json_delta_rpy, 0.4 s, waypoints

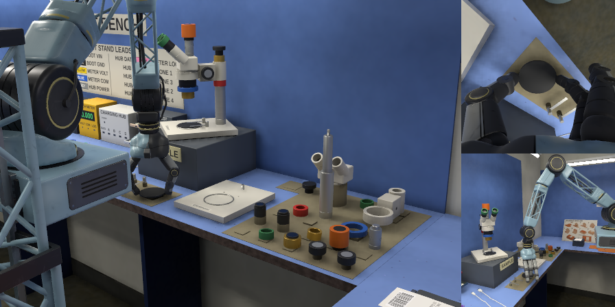R 598 245 29, 0 2 -100, -59 81 2, 72, tips 0 -50 176, 30 103 173, 0 46 178, -30 103 173. Base. Camera -526 -855 599, 78 56 -29, 58 -82 -2

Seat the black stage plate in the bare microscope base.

{"arm": {"position": {"x": 10.1, "y": -44.1, "z": 33.8}, "rotation": {"roll": 0.0, "pitch": -0.1, "yaw": 0.0}, "grip": 0.38, "thumb": {"thumb_x": 0.0, "thumb_y": 12.1, "thumb_z": -1.6}, "index": {"index_x": 0.0, "index_y": -3.8, "index_z": 2.2}, "middle": {"middle_x": 0.0, "middle_y": -19.5, "middle_z": -3.0}, "ring": {"ring_x": 0.0, "ring_y": -3.8, "ring_z": 2.2}}}
